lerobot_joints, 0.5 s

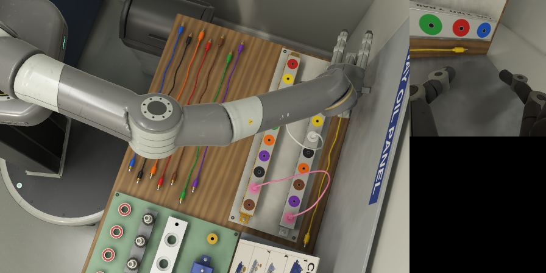R joints 25 83 64 56 141 -50 124, 882 120 103, 36 40 -84, -2 90 43, 74, tips 0 -50 176, 30 125 157, 0 48 178, -30 125 157. Torso joints 872. Base. Camera 543 -364 1408, -2 23 -97, 99 10 0
{"j1.pos": 24.6, "j2.pos": 83.1, "j3.pos": 63.8, "j4.pos": 56.0, "j5.pos": 141.3, "j6.pos": -50.0, "j7.pos": 123.8, "grip.pos": 49, "thumb_x.pos": 0.0, "thumb_y.pos": -49.7, "thumb_z.pos": 175.5, "index_x.pos": 30.3, "index_y.pos": 124.5, "index_z.pos": 156.6, "middle_x.pos": 0.0, "middle_y.pos": 47.7, "middle_z.pos": 178.2, "ring_x.pos": -30.3, "ring_y.pos": 124.9, "ring_z.pos": 156.9, "t1.pos": 871.8, "forward.pos": 0.0, "left.pos": 0.0, "turn_left.pos": 0.0}

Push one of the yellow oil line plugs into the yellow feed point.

{"j1.pos": 23.7, "j2.pos": 84.8, "j3.pos": 63.7, "j4.pos": 53.7, "j5.pos": 141.1, "j6.pos": -49.8, "j7.pos": 122.3, "grip.pos": 49, "thumb_x.pos": 0.0, "thumb_y.pos": -50.4, "thumb_z.pos": 175.8, "index_x.pos": 30.3, "index_y.pos": 124.6, "index_z.pos": 156.5, "middle_x.pos": 0.0, "middle_y.pos": 47.6, "middle_z.pos": 178.3, "ring_x.pos": -30.3, "ring_y.pos": 124.4, "ring_z.pos": 156.4, "t1.pos": 871.6, "forward.pos": 0.0, "left.pos": 0.0, "turn_left.pos": 0.0}
